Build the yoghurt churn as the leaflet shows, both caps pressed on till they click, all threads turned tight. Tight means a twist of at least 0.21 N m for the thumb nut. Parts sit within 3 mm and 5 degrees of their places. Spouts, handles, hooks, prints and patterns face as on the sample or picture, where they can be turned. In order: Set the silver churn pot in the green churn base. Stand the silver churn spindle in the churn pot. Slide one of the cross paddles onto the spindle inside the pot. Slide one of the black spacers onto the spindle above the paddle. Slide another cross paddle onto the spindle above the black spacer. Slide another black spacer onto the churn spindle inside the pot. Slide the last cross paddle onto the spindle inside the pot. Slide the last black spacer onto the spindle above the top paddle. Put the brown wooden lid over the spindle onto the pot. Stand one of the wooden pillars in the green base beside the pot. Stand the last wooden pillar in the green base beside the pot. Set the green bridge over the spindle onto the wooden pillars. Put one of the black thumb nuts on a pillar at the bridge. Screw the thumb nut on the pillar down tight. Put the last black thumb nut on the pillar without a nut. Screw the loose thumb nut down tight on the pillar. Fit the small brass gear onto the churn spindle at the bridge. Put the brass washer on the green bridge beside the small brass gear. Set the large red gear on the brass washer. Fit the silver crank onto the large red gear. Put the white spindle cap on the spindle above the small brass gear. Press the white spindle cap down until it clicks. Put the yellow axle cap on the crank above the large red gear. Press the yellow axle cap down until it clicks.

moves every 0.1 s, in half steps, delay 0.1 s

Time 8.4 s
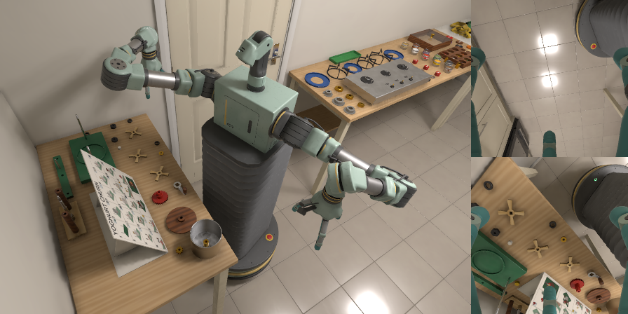C548 R418708543500600501579500439140t500422647i568539647m432539647e408650476 L585709374499600500421499561142t500582647i571459647m429459647e644682394

B493480563
B494483553
B496489536
B498495518
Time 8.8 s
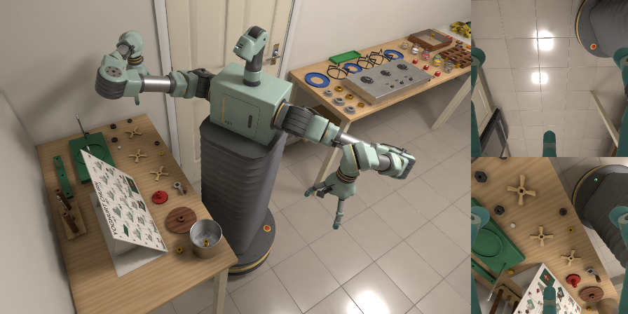C548 R406708532500600500588500453140t500422647i568539647m432539647e407650462 L599708393500600499412500547142t500582647i571459647m429459647e654682421

B498497515
B496493528
B492488548
B489484561
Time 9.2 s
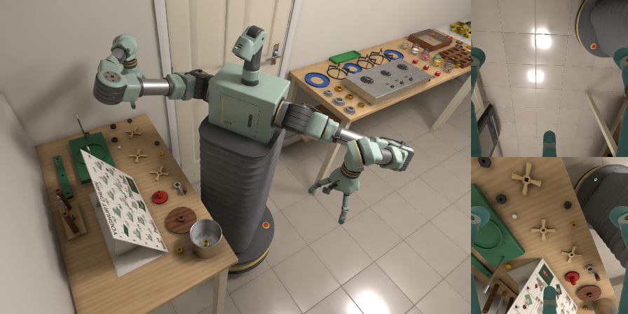C548 R403708524500600501591500458140t500422647i568539647m432539647e408650456 L604709397500600500409500541142t500582647i571459647m429459647e657682430

B488482565
B489483560
B491487548
B494492530
